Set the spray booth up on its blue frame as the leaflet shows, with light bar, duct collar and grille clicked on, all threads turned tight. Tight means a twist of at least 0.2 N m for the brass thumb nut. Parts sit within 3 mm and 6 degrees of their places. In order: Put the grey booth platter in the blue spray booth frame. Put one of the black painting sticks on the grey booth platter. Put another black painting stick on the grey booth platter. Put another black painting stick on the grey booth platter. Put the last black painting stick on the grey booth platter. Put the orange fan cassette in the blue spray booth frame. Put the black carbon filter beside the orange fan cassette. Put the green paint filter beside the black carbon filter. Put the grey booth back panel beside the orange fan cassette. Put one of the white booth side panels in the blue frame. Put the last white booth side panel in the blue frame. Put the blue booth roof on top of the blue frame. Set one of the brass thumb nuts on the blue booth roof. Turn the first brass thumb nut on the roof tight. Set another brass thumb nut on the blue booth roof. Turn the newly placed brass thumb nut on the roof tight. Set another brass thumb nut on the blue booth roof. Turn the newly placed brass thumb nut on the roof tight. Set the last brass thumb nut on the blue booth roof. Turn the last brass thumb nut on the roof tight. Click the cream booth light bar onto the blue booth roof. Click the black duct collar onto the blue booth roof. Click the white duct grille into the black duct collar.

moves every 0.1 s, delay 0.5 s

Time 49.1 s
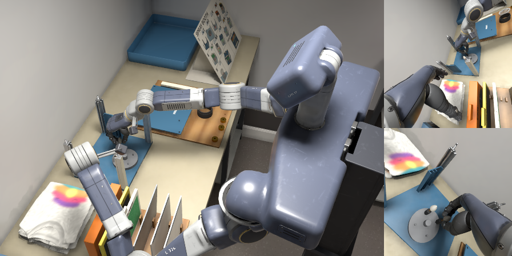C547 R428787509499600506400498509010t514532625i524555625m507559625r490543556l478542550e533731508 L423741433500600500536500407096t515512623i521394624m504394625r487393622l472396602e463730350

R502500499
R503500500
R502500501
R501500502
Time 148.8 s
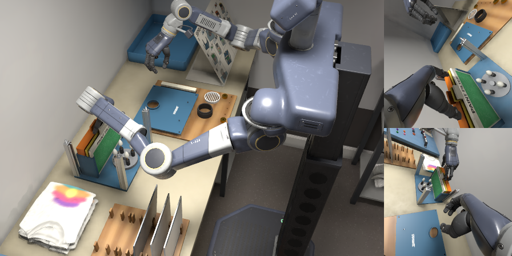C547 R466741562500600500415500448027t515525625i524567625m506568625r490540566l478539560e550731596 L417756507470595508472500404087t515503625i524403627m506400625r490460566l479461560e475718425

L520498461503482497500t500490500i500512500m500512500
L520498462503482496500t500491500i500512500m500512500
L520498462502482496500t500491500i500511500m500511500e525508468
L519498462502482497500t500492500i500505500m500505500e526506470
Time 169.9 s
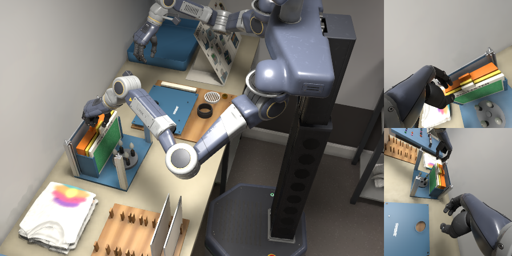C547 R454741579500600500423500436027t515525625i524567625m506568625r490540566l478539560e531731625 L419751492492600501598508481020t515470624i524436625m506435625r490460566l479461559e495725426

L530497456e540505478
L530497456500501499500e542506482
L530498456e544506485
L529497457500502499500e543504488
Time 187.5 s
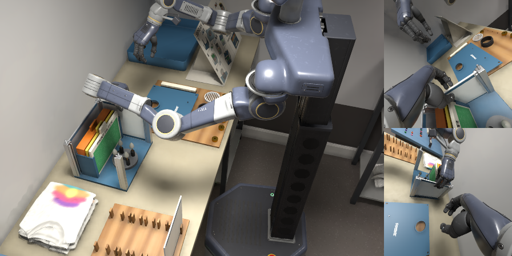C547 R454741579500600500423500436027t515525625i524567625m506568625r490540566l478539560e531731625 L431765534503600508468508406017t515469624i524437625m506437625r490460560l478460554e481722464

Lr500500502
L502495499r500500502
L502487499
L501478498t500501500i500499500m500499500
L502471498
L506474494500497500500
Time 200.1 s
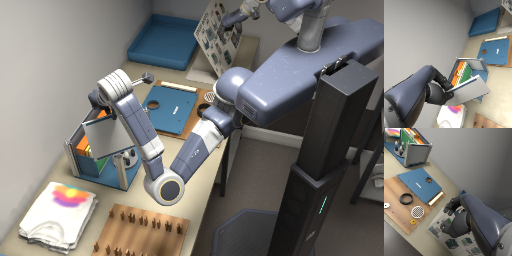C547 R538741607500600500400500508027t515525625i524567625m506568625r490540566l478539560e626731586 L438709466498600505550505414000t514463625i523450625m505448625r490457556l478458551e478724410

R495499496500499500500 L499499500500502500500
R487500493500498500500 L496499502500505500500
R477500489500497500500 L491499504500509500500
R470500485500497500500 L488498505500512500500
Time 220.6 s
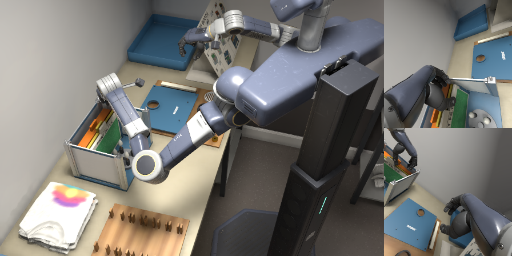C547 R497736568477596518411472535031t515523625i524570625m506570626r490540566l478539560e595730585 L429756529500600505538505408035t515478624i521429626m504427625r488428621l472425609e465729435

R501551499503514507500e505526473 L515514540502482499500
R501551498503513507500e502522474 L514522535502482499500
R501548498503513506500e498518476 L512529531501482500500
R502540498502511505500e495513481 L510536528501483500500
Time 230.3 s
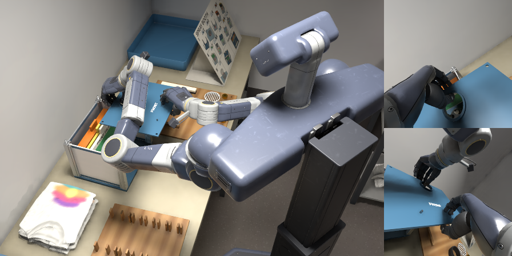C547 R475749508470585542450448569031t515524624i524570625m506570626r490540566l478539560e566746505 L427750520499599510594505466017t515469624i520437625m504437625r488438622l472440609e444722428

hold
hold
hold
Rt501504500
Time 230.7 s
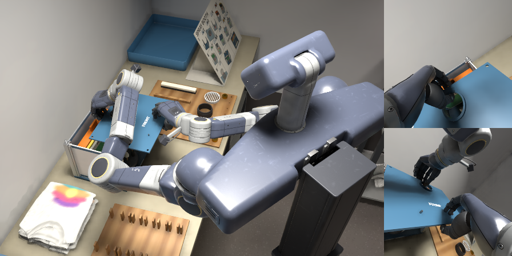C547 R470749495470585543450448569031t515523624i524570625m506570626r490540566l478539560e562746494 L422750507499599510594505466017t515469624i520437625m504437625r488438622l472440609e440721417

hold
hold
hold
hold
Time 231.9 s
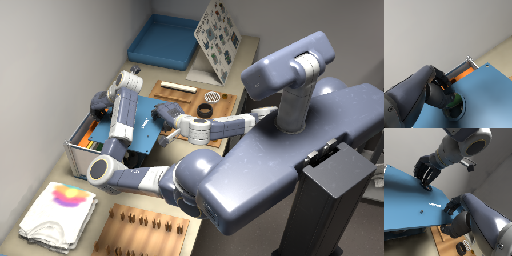C547 R469749495470585542450448570031t515523625i524570625m506570626r490540566l478539560e561746493 L422750507498600510594505466017t515469624i520437625m504437626r488438621l472440609e440721416

R486501503 L486500504
R485502503 L486500504
R485502504 L486500504500500501500
R486501504 L486500504
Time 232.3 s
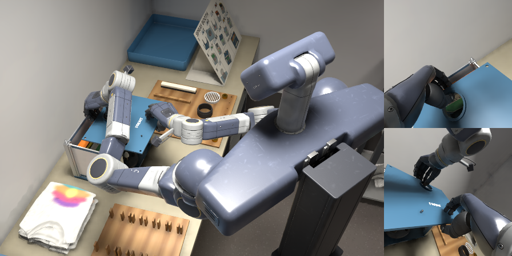C547 R462750497470585542450448570030t515524625i524570625m506570626r490540566l478539560e557744493 L415752509499600510594505466017t515469624i520437625m504437626r487438621l472440609e440720417

R486501503500500501500 L486500503
R486502503t502502500e490492500 L486500503
R486502503501500501500 L486501504501500501500
R488503503t501502500 L488502503
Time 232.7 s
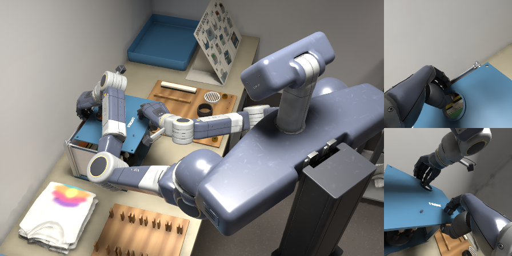C547 R455752498470585542450448569030t515524624i524570625m506570626r490540566l478539560e552742492 L408752511498599510594505466017t515469624i520437625m504437626r487438621l472440609e440719419

R492504502 L492503502
R497504501 L497504501i500509498m500506497r501503499
R500504500 L501503500
L502501499
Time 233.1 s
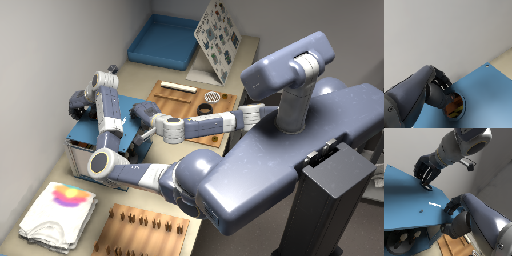C547 R448753500469585543451447569031t516524624i524570625m506570626r490540566l478539560e548739491 L401753513498599510594506465017t515469624i520437625m504437626r487438621l472440609e441717421

R502500499
L502499499
Rt500503500
R501499500
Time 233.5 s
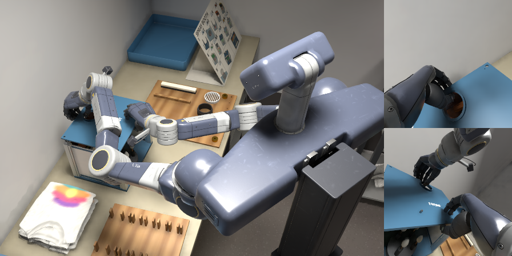C547 R445755501469585543451447569031t516523624i524570625m506570626r490540566l478539560e547739490 L397756514497599510594506465017t515469624i521437626m504437625r488438621l472440609e442718422

hold
hold
Rt501503499
hold
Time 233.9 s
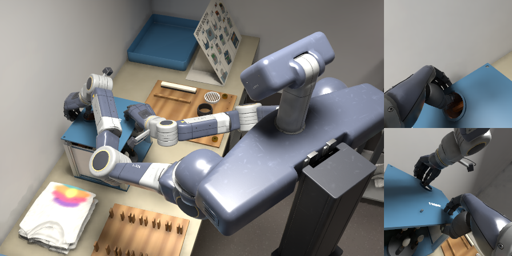C547 R445756501469585543451447569031t515523624i524570625m506570626r490540566l478539560e547739490 L397756513497599511594506465017t515469624i521437626m503438625r488438621l472440609e442718422

hold
hold
R502499499501500500500t502503500 L502498500501500500500
R502499499502500500500 L502498500502500500500
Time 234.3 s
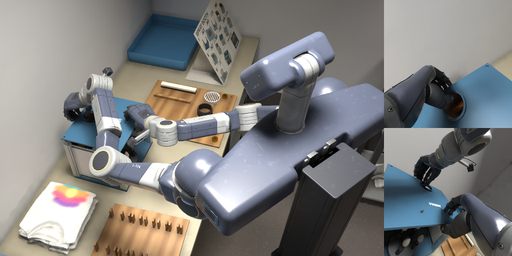C547 R445756501469585543451447569031t515524624i524570625m506570626r490540566l478539560e547739490 L397756514497599511594507465017t515469624i521437626m503438625r488438621l472440609e442718422

R502499499502501500500 L502499499502500499500
R501499499501501499500
L502498499501500500500
R502498500 L502498499
Rt501503499
hold
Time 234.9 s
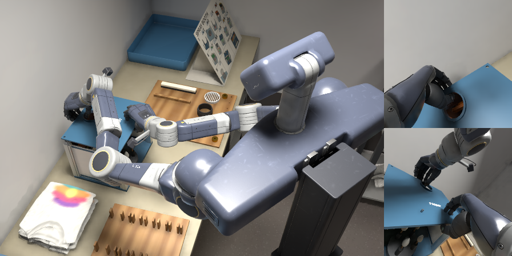C547 R445756501469584545451446568030t515524624i524570625m506570626r490540566l478539560e546739490 L397756514497599512594507465017t515469624i521437626m503438625r488438621l472440609e441719421

hold
hold
Rt501502500
hold
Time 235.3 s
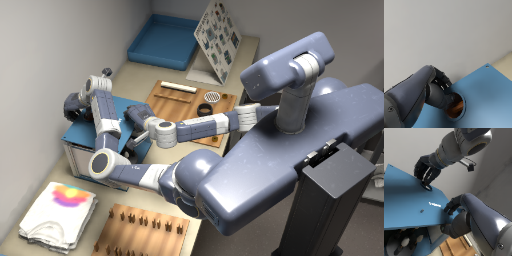C547 R445756501470584545451446568031t515524625i524570625m506570626r490540566l478539560e546739490 L397757514498599514594507465017t515469624i521437626m503438625r488438621l472440609e441719420

hold
R501499500 L502499499
R501500500
L502500499
R502501500 L502500500
R502502500 L502501500
R502502500 L502501499
R502502499 L502502499e500497501
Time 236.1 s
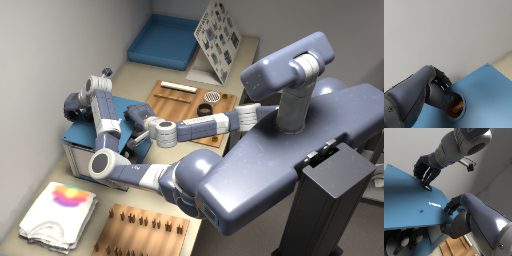C547 R445756501470584545451446568031t515524624i524570625m506570626r490540566l478539560e546739490 L397757514498599514594507465017t515469624i521437626m503438625r488438621l472440609e441719420

R501502499 L502502499
R501502499 L502502499
R502502500 L502502499
R502501500
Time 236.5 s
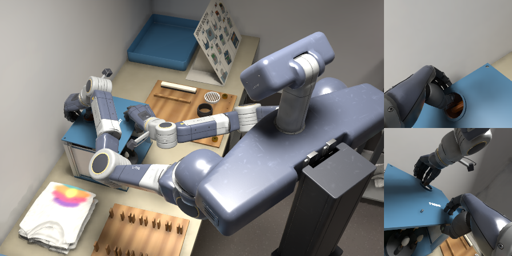C547 R445757501470584545451446568031t515524624i524570625m506570626r490540566l478539560e546740490 L397758514498599514594507465017t515469624i521437626m503438625r488438621l472440609e442719420

hold
hold
hold
hold
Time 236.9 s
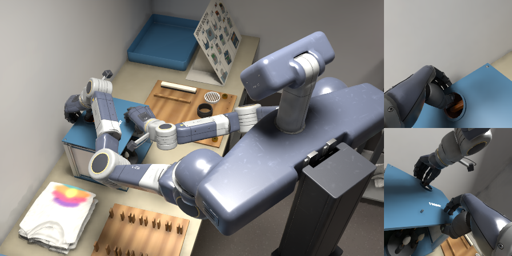C547 R445759501470584545451446568031t515524624i524570625m506570626r490540566l478539560e547740489 L397759514498599513594507465017t515469624i521437626m503438625r488438621l472440609e441719420

hold
hold
L503498499t501485496i500510497r500502499
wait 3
R501501500 L502500499
R501503500 L502502499
R502503499 L503503499
R502503499 L503503499
R501502499500500501500
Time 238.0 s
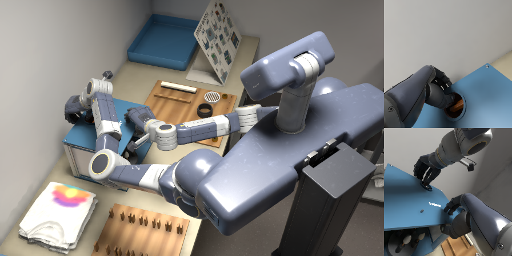C547 R445759501470584545451446568031t515524624i524570625m506570626r490540566l478539560e547740489 L397759514498599514594507465017t515469624i521437626m503438625r488438621l472440609e441719420

R501501499 L503501499
hold
R502499500
hold
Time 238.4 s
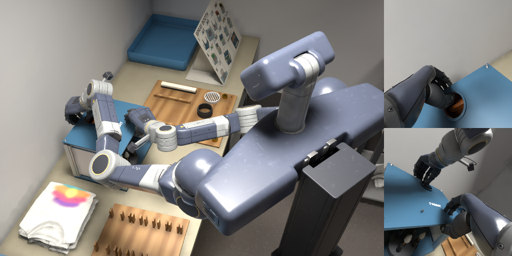C547 R445761501470584545451446568031t515523624i524570625m506570626r490540566l478539560e547741489 L397761514498599514594507465017t515469624i521437626m503437625r488437621l472440609e442720420

hold
hold
R505499498 Lt500493498i500505498m500503499r500501500
R508499497 Lt500499500i500501500m500501500r500501500
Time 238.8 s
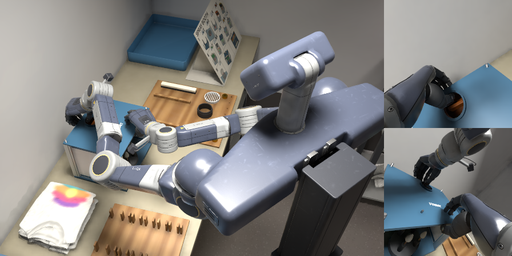C547 R445762501469584545451445568031t515524624i524570625m506570626r490540566l478539560e547741489 L397762513498599514594507465017t515469624i521437626m503437625r488437621l472440609e442721420

R510499497 Lt500501500i500499500m500498500r500498500l500498500
R510499497t500499500 Lt500503500i500498500m500497500r500497500l500497500
R510500497t499498500 L502499500t500504500i500497500m500496500r500496500l500495500
R509500498 Lt500506500i500493500m500494500r500494500l500490500
R506500499 Li500494499m500496500l500490500
Li500497499
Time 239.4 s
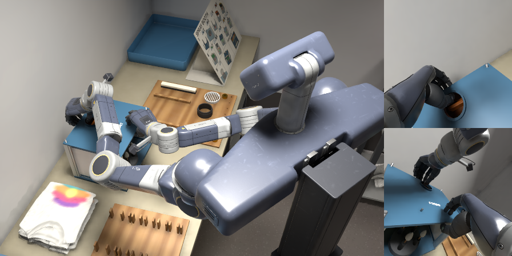C547 R446761501469584545451445568029t516526624i524570625m506570626r490540566l478539560e549742489 L397762513498599514594507465019t515470624i521436626m503436626r488437621l472440609e442721420

Lm501500500
Li500501500
Ll501500500
hold
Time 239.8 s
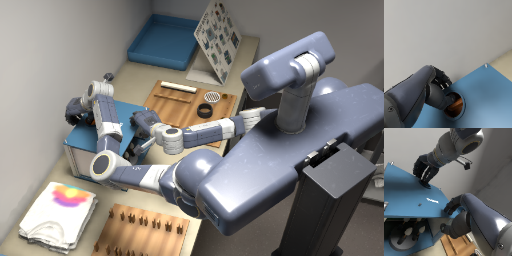C547 R450761500469584545451445568030t515524624i524570625m506570626r490540566l478539560e551744489 L398762514498599514594507465030t515475624i521430626m503431625r488431621l472432609e442720420

hold
R502493500500497499500t500496500i500504500m500504500
R505488501500495498500e505495510
R512489505499492497500t500497500
R521492509499490495500
R531495513499487494500
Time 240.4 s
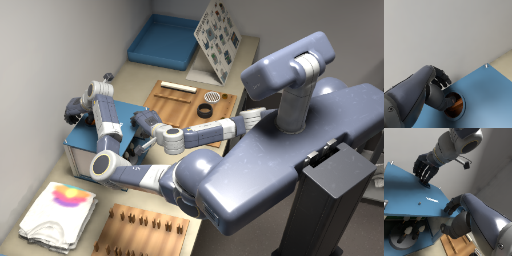C547 R450762499469584545451445568030t515524624i524570625m506570626r490540566l478539560e551744489 L398762514498599514594507465032t515477624i521430625m504430625r488429621l473427609e442720420

R538498515498485494500e549505518
R541499516498485494500e553501517
R542499517498484493500e553496515
R542499517498484493500e553490514
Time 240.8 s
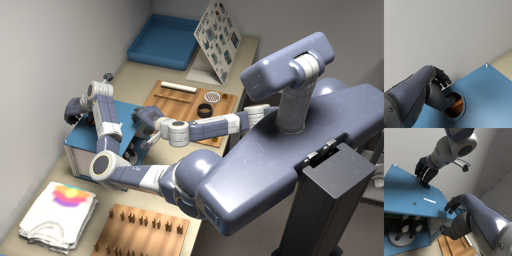C547 R455758501469586541441449562038t515520624i524574625m506574626r490540566l478539560e558743494 L398762514498599514594507465032t515477624i521430625m504430625r488429621l473427609e442721420

R541499517498484493500
R541499517498484492500
R541499517498484492500
R541499517497484493500
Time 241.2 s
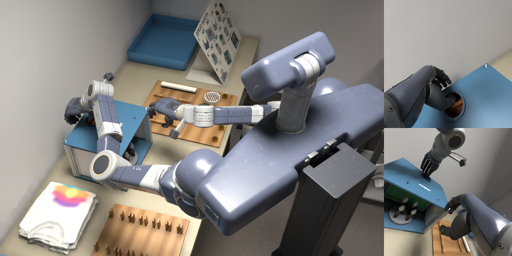C547 R472757508469590532423457547038t515520624i524574625m506574626r490540566l478539560e581744501 L398762514498599514594507465032t515477624i521430625m504430625r488429621l473427609e442721420

R541499517497484493500e544455509
R541500518498484492500e537455506
R539502518498484492500
R535506516498484493500
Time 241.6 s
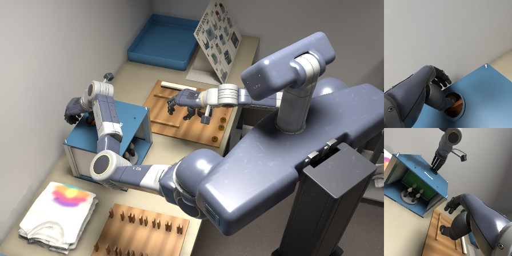C547 R490757515473594522410467527038t515520624i524574625m506574626r490540566l478539560e604735506 L398762514498599513594507465032t515477624i521430625m504430625r488429621l473427609e442721420

R530511514498484493500
R523520510498484492500
R517528507498484492500
R511537504498484493500
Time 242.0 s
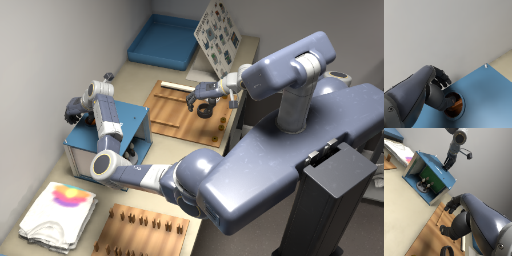C547 R508758522479597513403478505038t515520624i524574625m506574626r490540566l478539560e622719508 L398762514498599513594507465032t515477624i521430625m504430625r488429621l473427609e442721420

R506544502498484493500e480514505
R502547501498485493500e475512507
R500546500499486494500e473513506
R499538499500489495500e476512504
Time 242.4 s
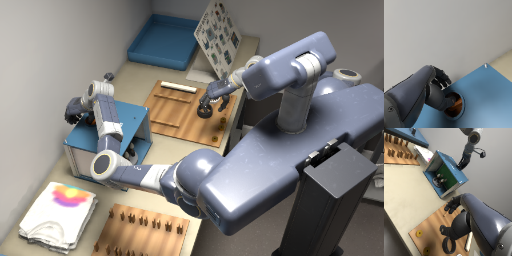C547 R519767527487599506402489482038t515520624i524574625m506574626r490540566l478539560e624719506 L398762514498599513594507465032t515477624i521430625m504430625r488429621l473427609e442721420

R500529499500492496500e481509503
R500520499
R500512499
R501507499500499500500
